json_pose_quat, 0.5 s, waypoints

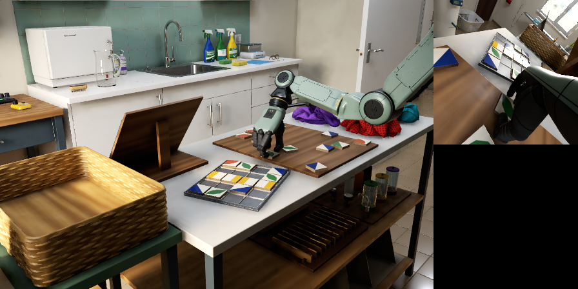R 585 234 15, 1 0 -100, -33 95 0, 26, tips 22 24 130, 22 86 131, 8 52 89, -13 48 79. Base. Camera -402 1028 488, 82 -48 -32, -51 -86 -2
{"arm": {"position": [0.585, 0.234, 0.015], "rotation": [0.002, -0.165, 0.986, 0.000], "gripper": 0.026, "thumb": [0.022, 0.024, 0.130], "index": [0.022, 0.086, 0.131], "middle": [0.008, 0.052, 0.089], "ring": [-0.013, 0.048, 0.079]}, "base": [0.000, 0.000, 0.000]}

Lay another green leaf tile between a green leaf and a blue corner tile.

{"arm": {"position": [0.581, 0.238, 0.041], "rotation": [0.000, -0.120, 0.993, 0.003], "gripper": 0.010, "thumb": [0.022, 0.030, 0.127], "index": [0.023, 0.080, 0.129], "middle": [0.008, 0.053, 0.082], "ring": [-0.013, 0.048, 0.073]}}
